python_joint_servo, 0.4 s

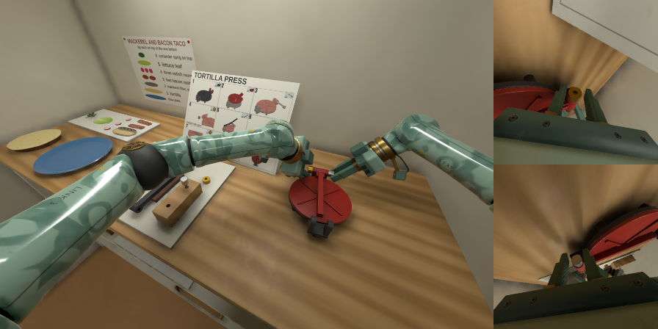R joints 91 34 -74 56 147 -98 -30, 641 -180 39, -6 67 -74, -97 13 20, 27. L joints 94 9 -84 75 83 -58 -22, 650 -97 44, 43 -53 -73, 81 -12 57, 33. Torso joints 223. Base. Head 11 40. Camera 202 16 406, 76 15 -64, 19 -98 0
right.servo_j([1.592, 0.595, -1.286, 0.982, 2.563, -1.703, -0.528])
right.gripper.move(0.027)
left.servo_j([1.639, 0.161, -1.467, 1.308, 1.442, -1.016, -0.382])
left.gripper.move(0.033)
torso.move(0.223)
base.move(0.000, 0.000, 0.000)
head.move(0.192, 0.690)

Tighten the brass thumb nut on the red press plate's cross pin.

right.servo_j([1.489, 0.819, -1.239, 1.473, 2.084, -1.183, -0.703])
right.gripper.move(0.026)
left.servo_j([1.680, 0.042, -1.409, 1.013, 1.849, -1.254, -0.520])
left.gripper.move(0.031)
head.move(0.190, 0.691)
